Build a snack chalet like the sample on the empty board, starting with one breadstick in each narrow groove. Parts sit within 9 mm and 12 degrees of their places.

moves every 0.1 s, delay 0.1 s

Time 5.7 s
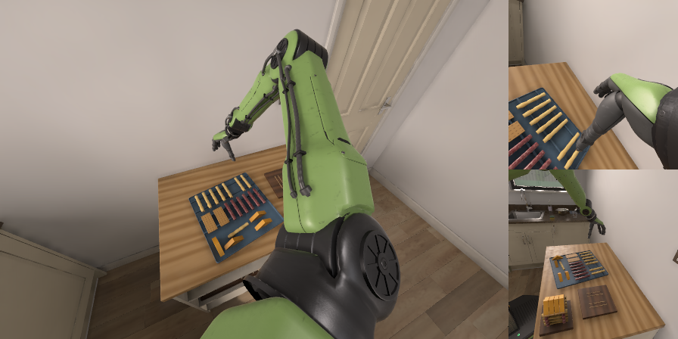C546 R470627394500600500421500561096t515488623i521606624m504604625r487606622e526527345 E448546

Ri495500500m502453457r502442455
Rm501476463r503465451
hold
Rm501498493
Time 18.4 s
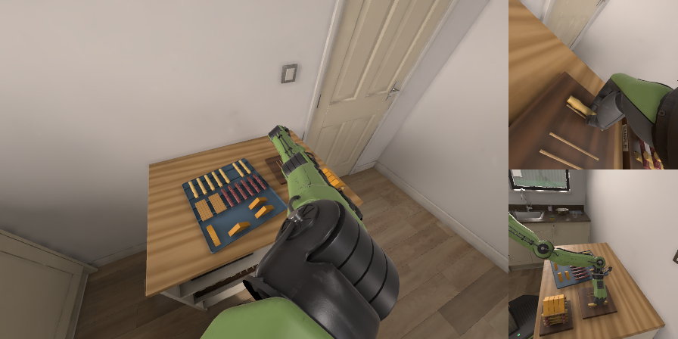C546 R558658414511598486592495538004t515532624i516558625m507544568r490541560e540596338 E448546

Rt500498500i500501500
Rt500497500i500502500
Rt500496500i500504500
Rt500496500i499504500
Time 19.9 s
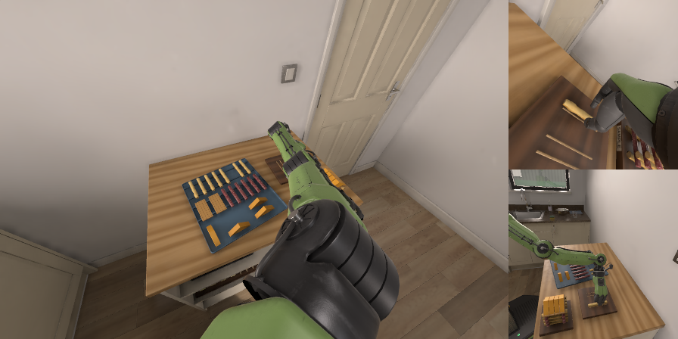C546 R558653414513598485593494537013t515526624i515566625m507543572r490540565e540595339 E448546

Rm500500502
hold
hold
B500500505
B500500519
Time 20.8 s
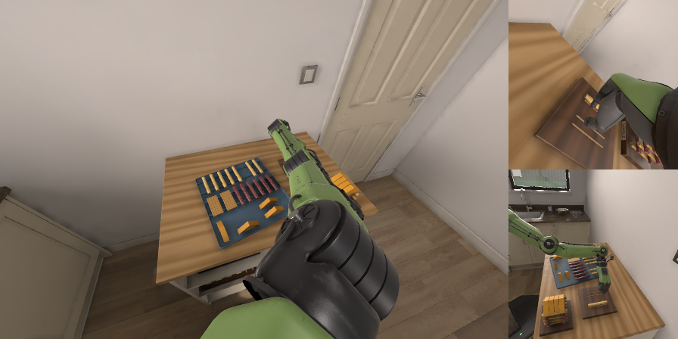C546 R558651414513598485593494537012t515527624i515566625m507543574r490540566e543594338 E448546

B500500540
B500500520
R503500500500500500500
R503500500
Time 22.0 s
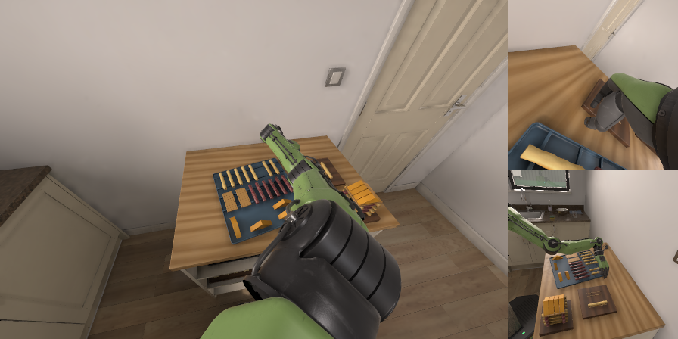C546 R550651412516599500593485534012t515527624i515566625m507543574r490540566e544600335 E448546

R479501493516496502500
R479501494516495504500
R480501494515495506500
R480501495515497507500
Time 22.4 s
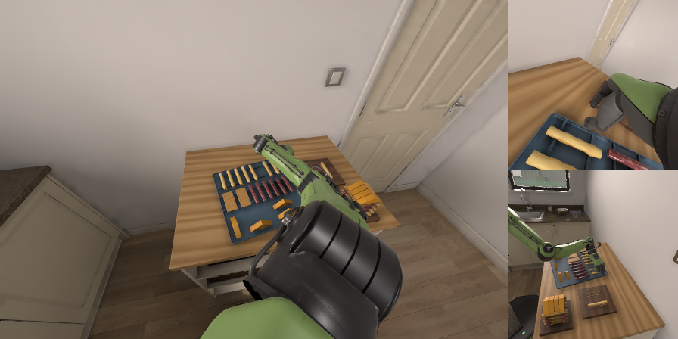C546 R541651410512596524591480535012t515527624i515566625m507543574r490540566e552606328 E448546

R480501495514498509500
R480501495513499510500
R482502495511499510500
R488501497506500507500
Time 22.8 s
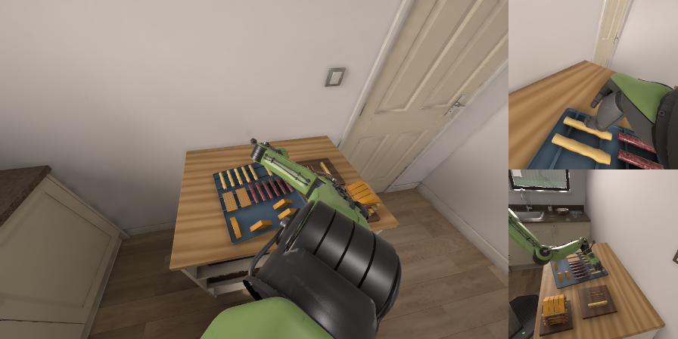C546 R533651409499591542593485534012t515527624i515566625m507543574r490540566e558608324 E448546

R495501499502500503500
hold
hold
R501505497
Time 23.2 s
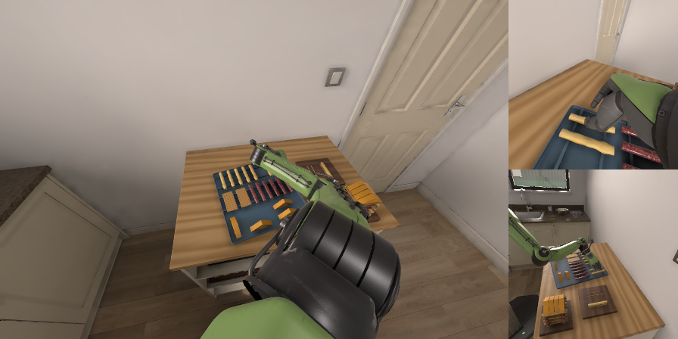C546 R530652408495589546593488534012t515527624i515566625m507543574r490540566e559608323 E448546

R502510494500500501500
R501514495499499501500
R501514497499499501500
R500512499499500501500
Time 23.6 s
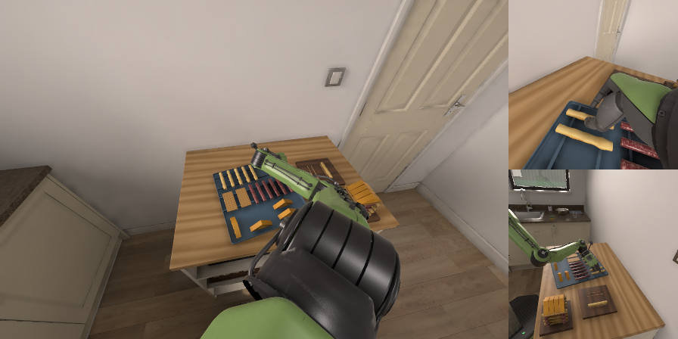C546 R531656407494589545593489535012t515527624i515566625m507543574r490540566e560609322 E448546

R500510500499500501500
R500507500
R500506500499500500500
R500503500499500500500
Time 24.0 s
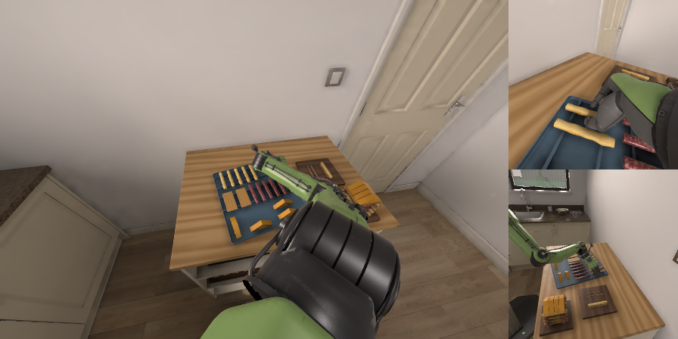C546 R531660407493590544593491535012t515527624i515566625m507543574r490540566e559611321 E448546

hold
hold
Rt500504500i500496500
Ri500495500
Rt500504500i500495500
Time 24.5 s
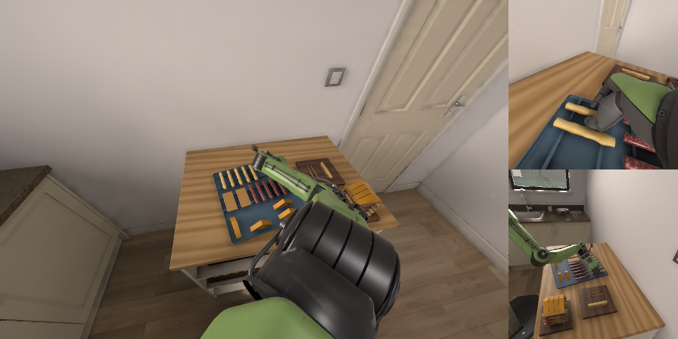C546 R531660407493590543593491535009t515529624i515564626m507543574r490540566e559611321 E448546

Rt499504500i500495500
Ri500496500
Rt500500499i500498500
Rt501504499i501494498m500500499r500500498
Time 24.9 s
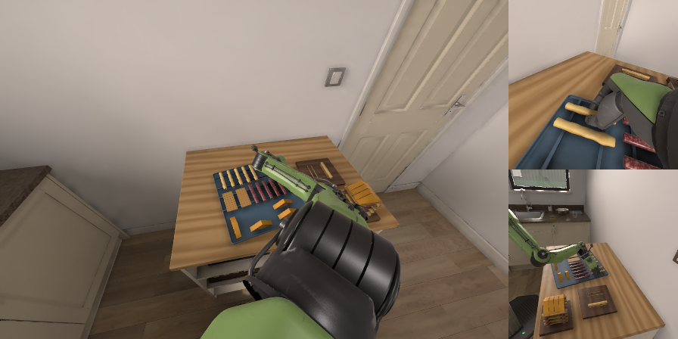C546 R531660407493590543593491535004t515532625i515560626m507543574r490540566e559611321 E448546

Rt501505499m500500497r500500497
Rt501507499i501494498r500500497
Rm500500497r500500497
Rm500500497r500500497
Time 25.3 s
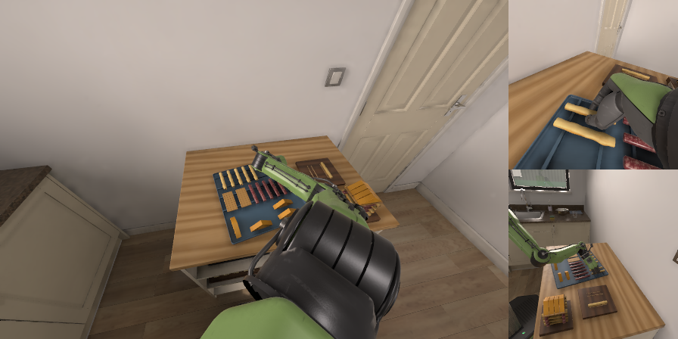C546 R531660407493590543593491535004t515532624i516559625m507543571r490540563e559611321 E448546

Rm500500497
Rt501505498m500500497r500501498
hold
R500497500e500497500
R500490500e500490500
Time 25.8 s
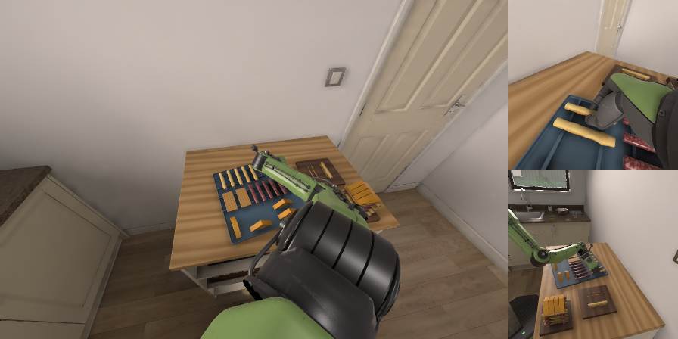C546 R531660407493590543593491535004t515532624i516559625m507544567r490541560e559611321 E448546

R500483500e500483500
R500477499e501478500
R500472499e501476501
R500470500e501475501
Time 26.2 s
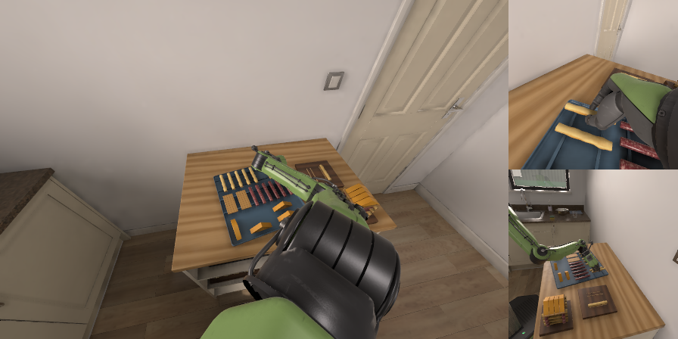C546 R531660407493590543593491535004t515532624i516559625m507543567r490541559e559611321 E448546

R500473500e501476501
R500476500e501477500
R501477499e501477500
R501476499e501477500
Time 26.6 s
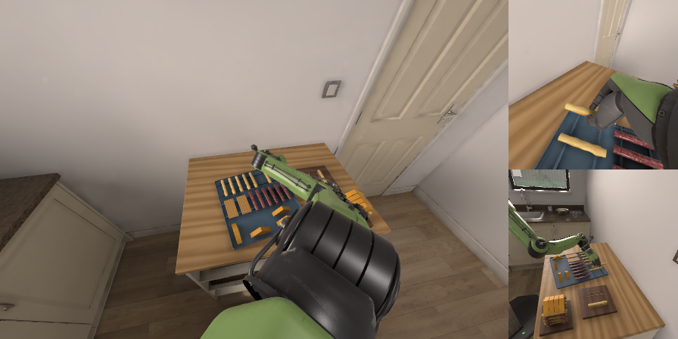C546 R531659407493590544593490535004t515532624i516559625m507543567r490541559e559610321 E448546

R500476500e501477500
R500476500e500477500
R500476500e501477500
R500477499e501477500
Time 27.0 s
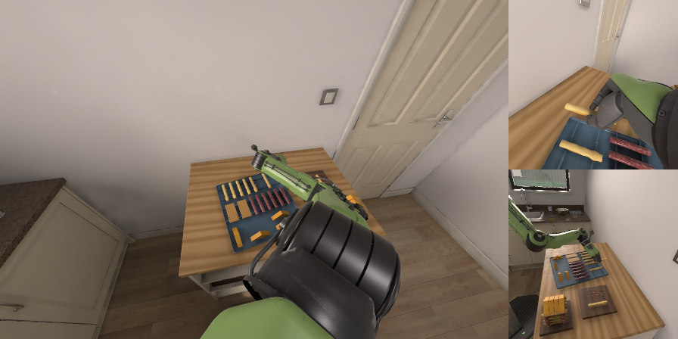C546 R531659407493590543593490535004t515532624i516559625m507543567r490541559e559611321 E448546

R500482499e500478499
R501489500e500486499
hold
R500500500
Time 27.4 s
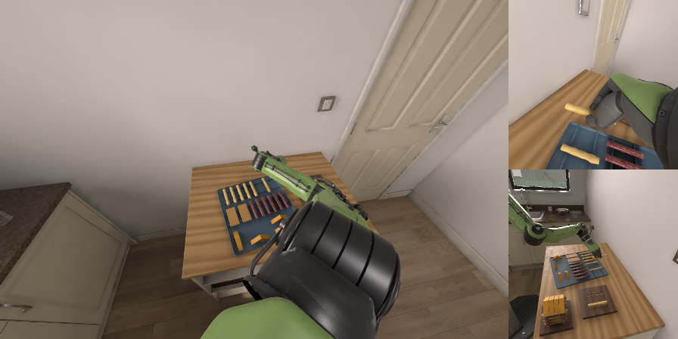C546 R531660407493590543593491535004t515532624i516559625m507543567r490541559e559611321 E448546

R499500500
hold
hold
R506503498500500499500
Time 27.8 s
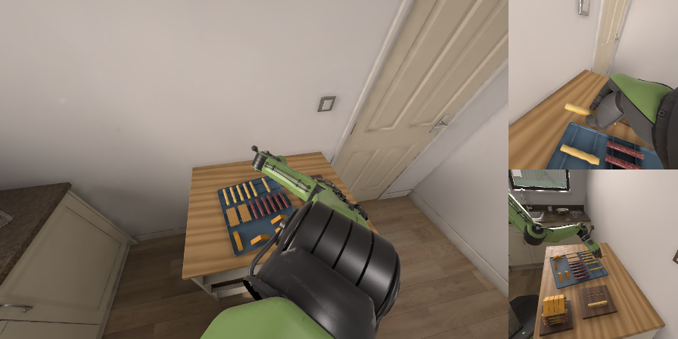C546 R531660407493590543593491535004t515532624i516559625m507543567r490541559e559611320 E448546

R514507496500501498500
R525513494501502497500
R533518492501502496500
R539521491501503496500
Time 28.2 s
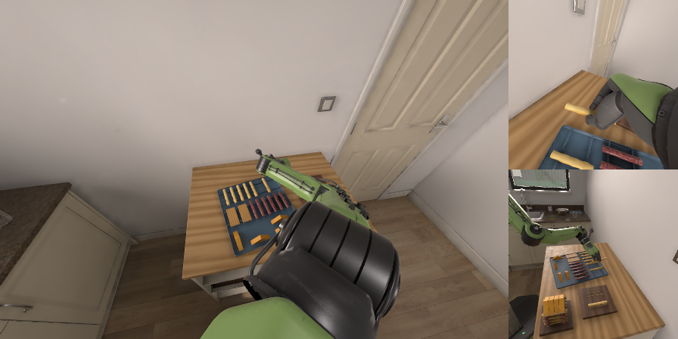C546 R538664405496590544593488533004t516532624i516559625m507543567r490541559e562610319 E448546

R541523490500504496500
R542524490500504497500
R543524490501504498500
R543523490501505499500
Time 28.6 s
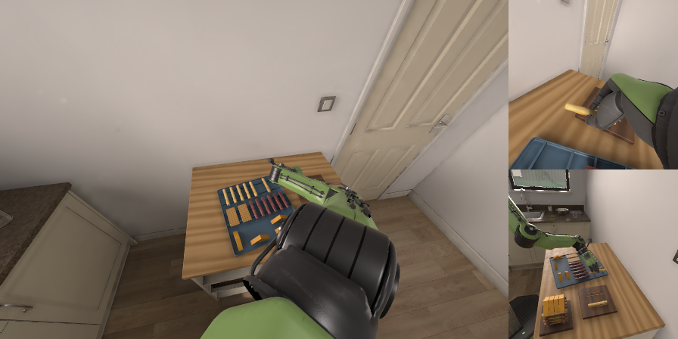C546 R556674401503590544594483529004t516532624i516559625m507543567r490541559e568609316 E448546

R543523490501506499500
R539521490501505500500
R533518491501505501500
R526514493501504501500
